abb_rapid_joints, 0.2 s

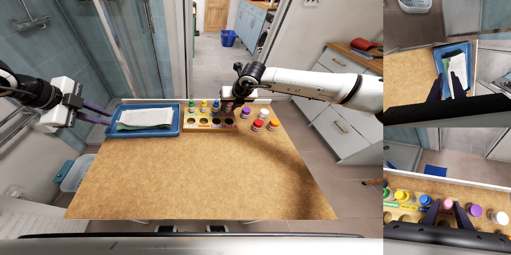R joints 90 35 -99 89 -114 66 60, 627 -179 57, 47 0 -88, 0 -100 0, 43. L joints 81 80 -75 119 -95 68 -51, 479 314 133, 43 -21 -88, 90 2 43, 24. Torso joints 291. Base. Head 0 50. Camera 147 0 476, 64 0 -76, 0 -100 0
T_ROB_R: MoveAbsJ [89.8,35.5,-98.6,89.0,-114.4,65.9,60.4], vmax, fine, tool0;
T_ROB_R: g_MoveTo 43.4;
T_ROB_L: MoveAbsJ [81.0,79.5,-75.4,118.9,-95.2,68.0,-51.4], vmax, fine, tool0;
T_ROB_L: g_MoveTo 23.9;
Set_torso [291.2];
Set_base [0.0,0.0,0.0];
Set_head [-0.1,49.9];

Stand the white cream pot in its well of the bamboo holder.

T_ROB_R: MoveAbsJ [90.1,35.8,-98.4,89.6,-114.2,66.4,60.5], vmax, fine, tool0;
Set_base [-0.2,0.0,0.0];
